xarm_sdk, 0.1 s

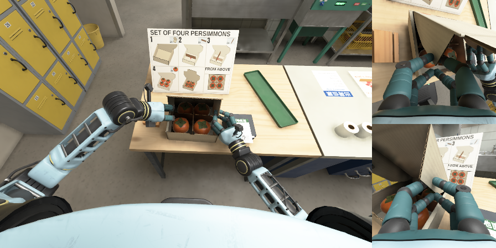R 473 -115 123, 91 42 2, 42 -91 -2, 0, tips 18 -9 131, 19 4 128, -19 5 130, -19 -5 129. L 448 78 153, 46 -46 -76, -18 -89 43, 0, tips 18 7 131, 19 -7 129, -19 -5 131, -19 6 130. Base. Camera 119 2 635, 51 2 -86, 3 -100 0
right.set_servo_cartesian([472.9, -115.5, 123.4, -41.3, -88.2, -113.8])
right.set_gripper_position(0)
right.move_thumb(18.3, -8.8, 130.9)
right.move_index(18.6, 3.8, 128.1)
right.move_middle(-18.6, 4.7, 130.4)
right.move_ring(-18.6, -5.0, 129.5)
left.set_servo_cartesian([448.0, 77.6, 153.4, 150.8, -29.3, 3.6])
left.set_gripper_position(0)
left.move_thumb(18.4, 7.4, 131.0)
left.move_index(18.6, -6.9, 128.9)
left.move_middle(-18.6, -5.3, 130.5)
left.move_ring(-18.6, 5.9, 130.5)
base.move(0.0, 0.0, 0.0)

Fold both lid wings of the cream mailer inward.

right.set_servo_cartesian([474.1, -115.7, 119.3, -41.6, -88.5, -112.8])
right.set_gripper_position(3)
right.move_thumb(18.5, 15.5, 116.4)
right.move_index(17.6, -20.2, 114.1)
right.move_middle(-18.6, -27.0, 106.9)
right.move_ring(-18.6, 24.6, 107.7)
left.set_servo_cartesian([446.2, 77.8, 151.1, 151.2, -29.7, 2.8])
left.set_gripper_position(29)
left.move_thumb(18.4, 10.9, 131.0)
left.move_index(18.6, -11.0, 128.9)
left.move_middle(-18.6, -9.3, 130.5)
left.move_ring(-18.6, 9.9, 130.4)
